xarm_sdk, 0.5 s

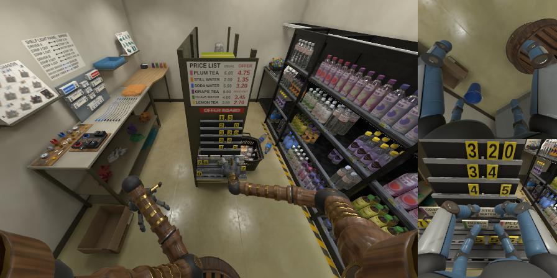R 774 -153 138, 94 -1 -33, -24 -72 -66, 52, tips 0 -36 179, 36 0 179, 0 36 179, -36 0 179. L 445 354 99, 0 0 -100, 0 -100 0, 195, tips 0 110 179, 110 0 179, 0 -110 179, -110 0 179. Base. Head 0 43. Camera 119 -2 974, 73 0 -68, 0 -100 0
right.set_servo_cartesian([774.5, -152.6, 137.7, -117.0, -42.7, -71.4])
right.set_gripper_position(227)
right.move_thumb(0.0, -35.9, 179.1)
right.move_index(36.0, 0.0, 178.7)
right.move_middle(0.0, 35.9, 178.8)
right.move_ring(-36.4, 0.2, 178.6)
left.set_servo_cartesian([444.6, 354.3, 98.5, -179.9, 0.1, 0.0])
left.set_gripper_position(850)
left.move_thumb(0.0, 109.7, 178.8)
left.move_index(109.8, 0.0, 178.8)
left.move_middle(0.0, -109.8, 178.8)
left.move_ring(-109.8, 0.0, 178.8)
base.move(0.0, 0.0, 0.0)
head.move(-0.1, 42.9)

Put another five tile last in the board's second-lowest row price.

right.set_servo_cartesian([747.1, -126.6, 109.2, -119.6, -41.1, -69.6])
right.move_thumb(0.0, -36.3, 179.3)
right.move_index(35.8, 0.0, 178.8)
right.move_middle(0.0, 35.7, 178.8)
right.move_ring(-37.1, 0.4, 178.7)
left.set_servo_cartesian([444.7, 354.6, 98.4, -179.9, 0.1, 0.0])
base.move(-0.1, -0.1, 0.0)
head.move(-0.1, 43.0)
